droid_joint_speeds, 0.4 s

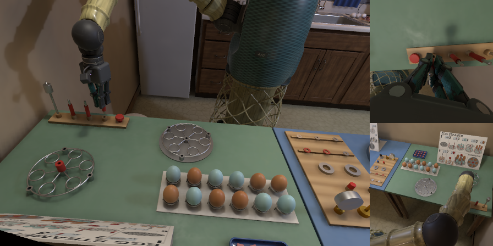R joints 136 42 18 89 -51 -60 15, 790 -478 104, 0 0 -100, 0 -100 0, 8. Torso joints 532. Base. Camera 1285 32 541, -73 -27 -62, -39 92 6

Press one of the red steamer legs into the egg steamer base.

[-0.05, -0.21, 0.14, 0.05, 0.07, 0.02, 0.22, 1.00, 0.000, 0.000, 0.000, 0.000]
